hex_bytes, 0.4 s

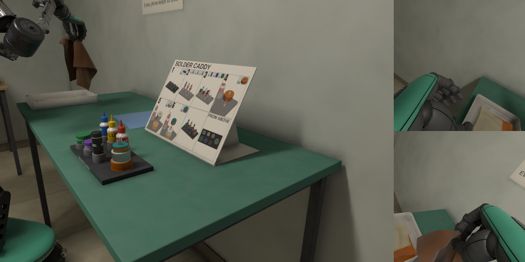R -585 -7 1411, -6 94 34, 24 -32 92, 0, tips 17 45 122, 22 58 125, 4 60 125, -13 55 122, -28 56 109. L -985 73 1554, 82 57 -3, -9 8 -99, 40, tips 15 -20 124, 21 -74 125, 4 -75 125, -12 -75 122, -28 -76 109. Base. Camera 334, 0 30 95, 100 0 0

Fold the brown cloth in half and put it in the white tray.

800800800800800800FFF800800800800800800800800800800800800800800800800800800800800800957800800800800800800800800800800800800800800800800800800
